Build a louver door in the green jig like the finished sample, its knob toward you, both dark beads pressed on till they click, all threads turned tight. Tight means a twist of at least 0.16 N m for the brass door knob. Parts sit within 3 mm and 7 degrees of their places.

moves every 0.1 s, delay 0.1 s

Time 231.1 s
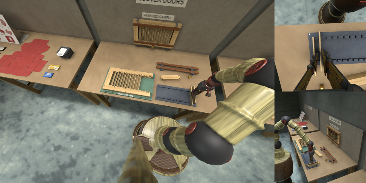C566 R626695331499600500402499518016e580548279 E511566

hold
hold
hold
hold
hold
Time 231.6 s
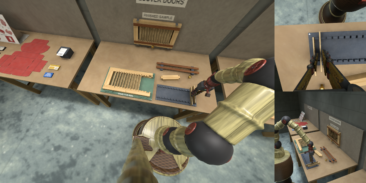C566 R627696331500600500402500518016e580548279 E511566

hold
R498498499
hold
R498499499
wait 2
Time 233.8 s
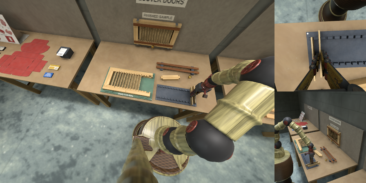C566 R626701332500600500402500518005e582551282 E511566

R480467504501500504500
R464475509502500508500
R453486514502500511500
R447495516503501512500
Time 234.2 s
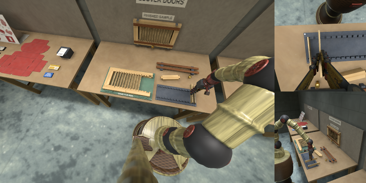C566 R618689334495600501402495518005e575544277 E511566

R444500517503501513500
R444500516503500514500
R444499515504500514500
R444499515504500514500
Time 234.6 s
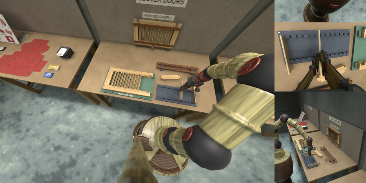C566 R595688341478597504404477518005e571544278 E511566

R444499515504501513500
R444499516504501513500
R445499516504500514500
R445499515504500514500
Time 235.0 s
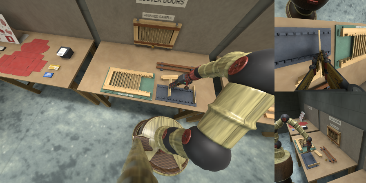C566 R571688348461592509410460518005e567545281 E511566

R445499515504501514500
R445499515504501513500
R446498515504501513500
R447499515504500513500
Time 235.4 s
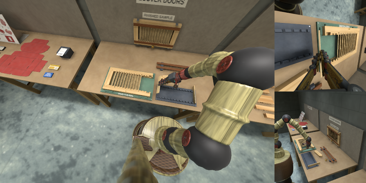C566 R548688355445582513419443516005e563548286 E511566

R452503513503500511500
R458508510502501509500
R468511507502501506500
R478512504
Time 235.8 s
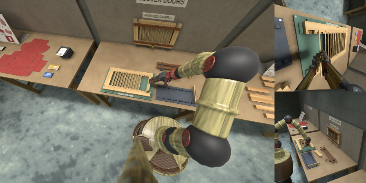C566 R527690361433573516429431514005e559553292 E511566

R488509501
R495505499
R499501499
hold
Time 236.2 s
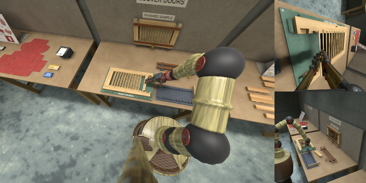C566 R520695362432571517430430514005e557556295 E511566

hold
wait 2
R502499499
hold
hold
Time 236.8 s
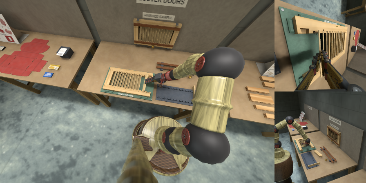C566 R520695362432571517430430514005e557557296 E511566

R501498498
hold
hold
hold
hold
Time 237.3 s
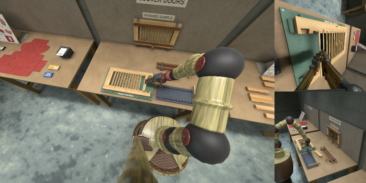C566 R520695362432571517430430514005e557557295 E511566

hold
R499500500500500501500
R496502501
R495504500
R495504498
R495504497
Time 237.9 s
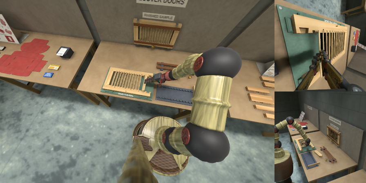C566 R519696362431571517431429514005e557558297 E511566

R495504498
R493507501500499500500
R490509502499498501500
R490509503498498501500
